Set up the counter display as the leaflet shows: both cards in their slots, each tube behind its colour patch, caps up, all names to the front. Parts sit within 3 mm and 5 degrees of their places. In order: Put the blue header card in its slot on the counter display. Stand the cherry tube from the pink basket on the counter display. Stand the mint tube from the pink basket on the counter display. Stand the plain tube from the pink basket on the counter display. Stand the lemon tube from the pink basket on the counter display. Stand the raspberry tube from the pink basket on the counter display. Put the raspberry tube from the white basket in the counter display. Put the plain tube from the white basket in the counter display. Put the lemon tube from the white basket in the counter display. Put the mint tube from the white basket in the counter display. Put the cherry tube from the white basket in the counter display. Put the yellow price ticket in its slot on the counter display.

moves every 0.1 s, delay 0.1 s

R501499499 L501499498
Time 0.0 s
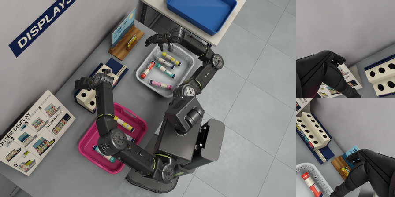C568 R559837460500600500405500531081t513490603i518589604m503590605r489590602l476588586e645827435 L468823385500600500595500469080t513510603i518411604m503410605r489410602l476412586e504771302

R501497499 L501498498
R501493499e500494500 L501493498e500495501
R500486498e500487500 L501487499e500488502
R500479498e500478500 L500479499e500480502
R501472498e499473501 L501472498e500474502
R501465498e498470502 L501465498e501471501
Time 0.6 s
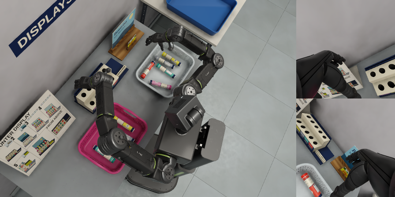C568 R559834460500600500405500531081t513490603i518589604m503590605r489590602l476588586e644824435 L468820385500600500595500469080t513510603i518411604m503410605r489410602l476412586e504768302

R501465499e498470502 L501465498e501470501
R501465499e498469502 L501465498e501470501
R501469499e499471501 L501469499e500471501
R501469498e499469501 L501468499e500471501
R501470498e500471500 L500470499e500471502
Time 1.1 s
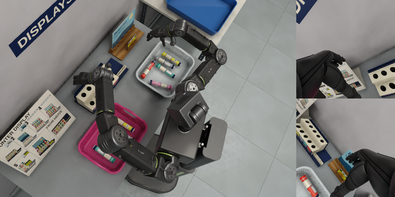C568 R559820461500600500405500531081t513490603i518589604m503590605r489590602l476588586e644811435 L468807385500600500595500469080t513510603i518411604m503410605r489410602l476412586e504754302

R501470498e500470500 L501470498e500471501
R501470498e500471500 L501471498e500471501
R500470498e500470500 L501470498e500471501
R500469498e499470501 L501469498e500471502
R500470499e499470501 L501470498e500471502
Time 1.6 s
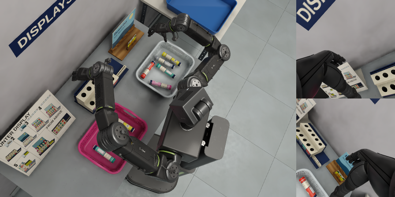C568 R559809460500600500405500531081t513490603i518589604m503590605r489590602l476588586e644799435 L468795385500600500595500469080t513510603i518411604m503410605r489410602l476412586e504743302

R501469499e499470501 L501469498e500471502
R501470499e500470500 L501470498e500471502
R501469498e500470500 L501470499e500471502
R501472498e501471499 L501472499e499472502
R501477498e502473498 L501477498e499474502
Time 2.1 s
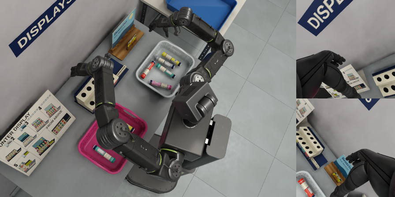C568 R559797461500600500405500531081t513490603i518589604m503590605r489590602l476588586e644788435 L468784385500600500595500469080t513510603i518411604m503410605r489410602l476412586e504731302

R501484498e502480498 L500485498e499482502
L500492498
hold
hold
hold
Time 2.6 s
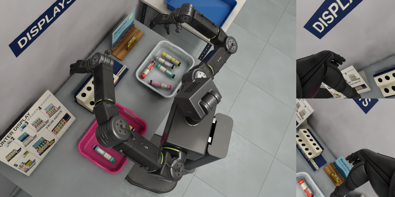C568 R559793460500600500405500531081t513490603i518589604m503590605r489590602l476588586e645783435 L468779385500600500595500469080t513510603i518411604m503410605r489410602l476412586e504726302

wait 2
L504501500502500498500
L511507505506500493500
L521515513511499484500
L534522521518498474500
L547524530525496462500
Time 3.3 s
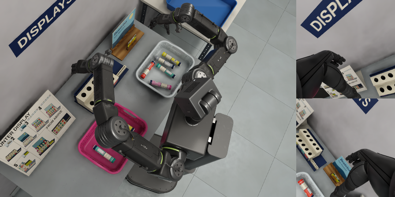C568 R559793460500600500405500531081t513490603i518589604m503590605r489590602l476588586e645783435 L472782388509599507595493469080t513510603i518411604m503410605r489410602l476412586e501730302

L558521535531492450500
L564510538536487438500
L563493537539481427500
L551473532540475416500
L529454522539470406500
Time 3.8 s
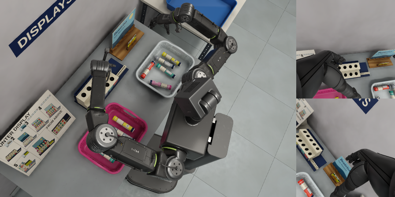C568 R559793460500600499405500531081t513490603i518589604m503590605r489590602l476588586e645783435 L495786404564559549576444468080t513510603i518411604m503410605r489410602l476412586e491749297

L496443508537465396500
L457442490534463388500
L417456468531461383500
L385481445529462379500
L365516422528463379500
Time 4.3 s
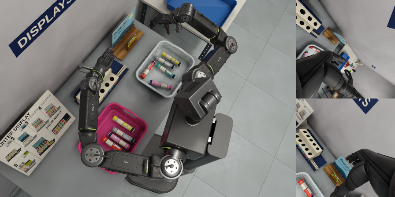C568 R559793460500600499405500531081t513490603i518589604m503590605r489590602l476588586e645783435 L486763406526443578484418445080t513510603i518411604m503410605r489410602l476412586e487784283

L361553401528464380500
L371587385529465384500
L391612374529465390500
L418628369529466399500
L447632370528467408500
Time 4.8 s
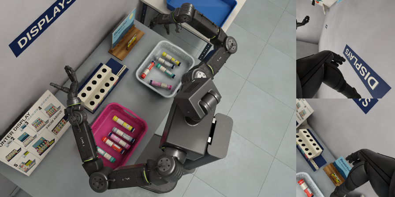C568 R559793460500600499405500531081t513490603i518589604m503590605r489590602l476588586e645783435 L434787366411478539458513410080t513510603i518411604m503410605r489410602l476412586e502815262

L473627376526468418500
L494614386524469428500
L509598400520471438500
L517581415517474449500
L520563431513479459500
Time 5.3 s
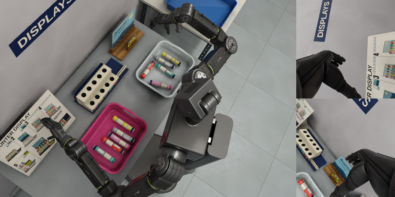C568 R559793460500600500405500531081t513490603i518589604m503590605r489590602l476588586e645783435 L426835321423563511531552420080t513510603i518411604m503410605r489410602l476412586e521826245

L519546448510483469500
L515530465506488479500
L510516480
hold
L502502496501499498500
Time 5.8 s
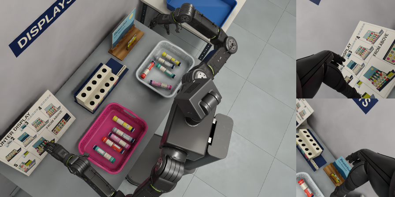C568 R559793460500600500405500531081t513490603i518589604m503590605r489590602l476588586e644783435 L433851304447584507561544434080t513510603i518411604m503410605r489410602l476412586e528827239

R501500499
L501500498
hold
R501500499t500501501i500499501m500498500r500498500l500499501
R498508503500500502500t500507501i500493501m500493500r500493500l500495503
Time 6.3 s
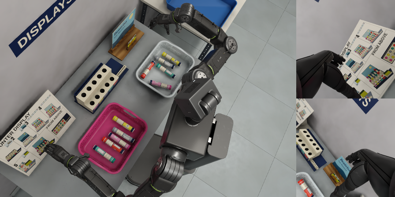C568 R559793460500600500405500531081t513490603i518589604m503589605r489589602l476588586e645783435 L433851304448585507562544435080t513510603i518411604m503410605r489410602l476412586e528827238

R494520508501499505500t500511501i500488501m500488500r500488500l500491504e500515496
R488535515501498508500t500514501i500490500m500488500r500488500l501491504e498528494
R484545519501497511500t500512500m500488500r500488500l501492503e496537492
R481552523501497513500t500511500i500493499m500488500r500488500l500491502e493541491
R478556525502497515500t500512500i500490500m500488500r500488500l500488501e489546489
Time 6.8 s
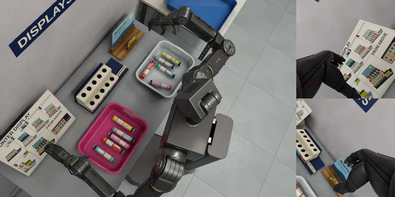C568 R554805466490600500405491529052t513508605i518573606m503571605r490571602l477574592e644792433 L433851304448585507562544435080t513510603i518411604m503410605r489410602l476412586e528827238

R476558527502498516500t500512500i500489500m500488500r500488500l500488500e486543490
R473558528502498517500t500510500i500488500r500495500l500489500e484537493
R471555531503499516500t500503500i500494500m500495500r500495500l500496500
R468551534504500516500t500503500i500494500m500497500r500496500l500497500
R465542538506502513500t500504499i500497499r500497500
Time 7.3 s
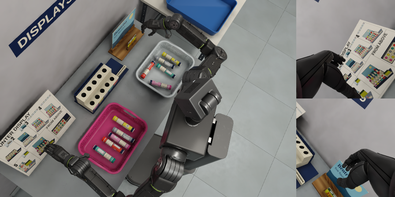C568 R544825476472596500407473526027t513519605i518559606m503559605r490559602l477560592e639803431 L433851304448585507562544435080t513510603i518411604m503410605r489410602l476412586e528827238

R462533542507504509500t500501500i500498500l500499500
R460521545509506503500t500501500l500499500
R459512547510508496500
R461506547511509490500
R464504547511510485500
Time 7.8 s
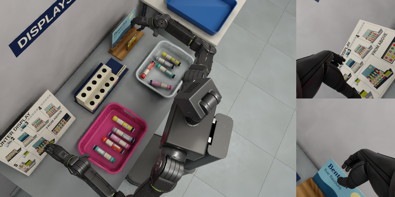C568 R526836494468594512410466528023t513522605i518557606m503557605r490557602l477559592e622803441 L433851304448585507562544435080t513510603i518411604m503410605r489410602l476412586e528827238

R470506546510511482500
R475509545510511481500
R479514540508510482500
R481519534507508484500
R484522524506505488500
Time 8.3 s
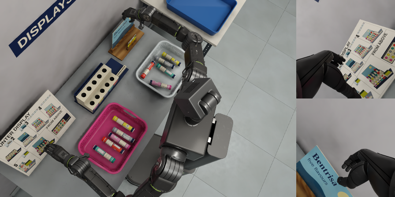C568 R516842511492597525408483537023t513522605i518557606m503557605r490557602l477559592e601800448 L433851304448585507562544435080t513510603i518411604m503410605r489410602l476412586e528827238

R488524515504503492500
R493519506503502495500
hold
hold
hold
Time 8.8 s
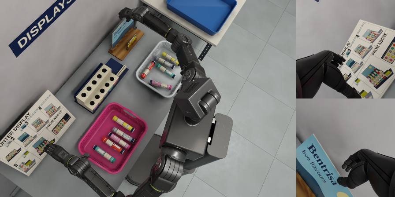C568 R513849515500596528408489539023t513522605i518557606m503557605r490557602l477559592e591803447 L433851304448585507562544435080t513510603i518411604m503410605r489410602l476412586e528827238

hold
R501499499
hold
R501499499
R501500499
R501502500
R500504500
R500505501
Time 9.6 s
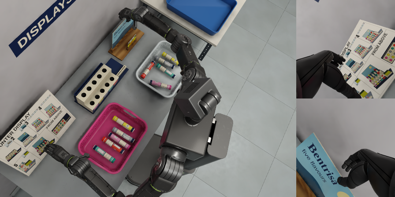C568 R513850516500596528409489539023t513522605i518557606m503557605r490557602l477559592e591803447 L433851304448585507562544435080t513510603i518411604m503410605r489410602l476412586e528827238

R500505501
R500505501499500501500
R500506501
R500506501
R501506501500500500500
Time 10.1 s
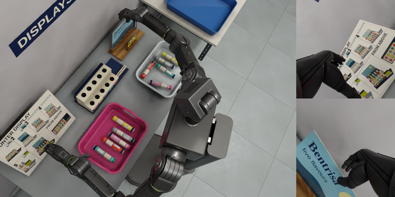C568 R513852516500596527409489539023t513522605i518557606m503557605r490557602l477559592e588804446 L433851304448585507562544435080t513510603i518411604m503410605r489410602l476412586e528827238

R501506501
R501506501
R501506500
R501506500
R501506500
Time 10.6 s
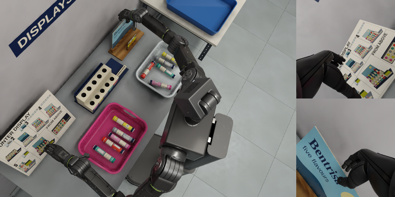C568 R513855517500596527409489539023t513522605i518557606m503557605r490557602l477559592e587805445 L433851304448585507562544435080t513510603i518411604m503410605r489410602l476412586e528827238

R501506501
R501506501
R501505501
hold
hold
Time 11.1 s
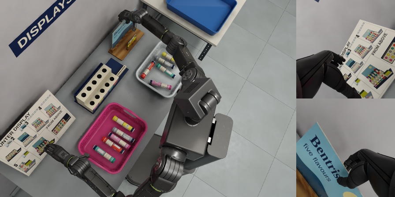C568 R513858518500596528409489539023t513522605i518557606m503557605r490557602l477559592e585805445 L433851304448585507562544435080t513510603i518411604m503410605r489410602l476412586e528827238

hold
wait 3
R501498497
hold
R502498497
R502498498
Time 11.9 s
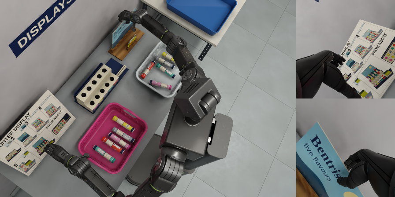C568 R513858518500596528409489539023t513522605i518557606m503557605r490557602l477559592e585805445 L433851304448585507562544435080t513510603i518411604m503410605r489410602l476412586e528827238

hold
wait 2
Rt500504500i500494500m500495500r500495500l500495500
Rt500505500
Rt500505500i500493500m500495500r500494500l500495500
Rt500505500i500493500m500495500r500494500l500494500
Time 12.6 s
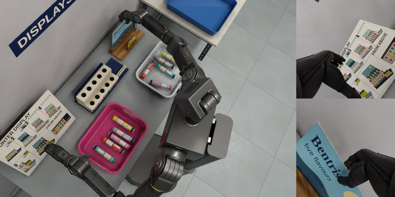C568 R513857518500596528409489539014t513526605i518552606m503553605r490553602l477554592e586805445 L433851304448585507562544435080t513510603i518411604m503410605r489410602l476412586e528827238

Rt500505500i500493500m500495500r500494500l500494500
Rt500505500i500493499m500494500r500494500l500494500
Rt500505500i500495499m500494500r500494500l500494500
Rt500500499i500498500m500494500
Rt500506498i500495499m500500499r500495500l501495500
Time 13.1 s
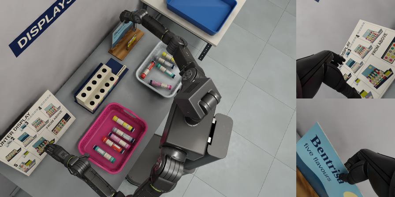C568 R513857518500596528409489539001t513531605i518545606m503544606r489544603l476545592e586805445 L433851304448585507562544435080t513510603i518411604m503410605r489410602l476412586e528827238

Rt501512496i499492497m500500498
Rt502517493i499490495m500499497
Rm500498499r501496498
R501495499t501516494i499489496l500498500
R501487499m500497500
